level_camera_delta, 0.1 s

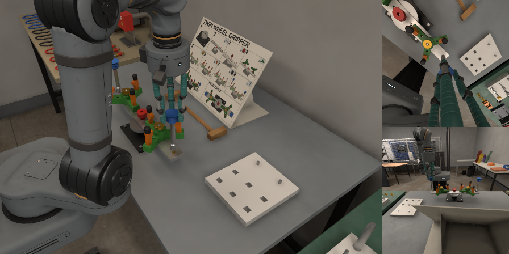R -52 459 627, 1 100 0, 83 -1 55, 37. Base. Camera 1523, 0 63 78, 100 0 0

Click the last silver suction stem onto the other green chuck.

R500505500500500500487 B500500500
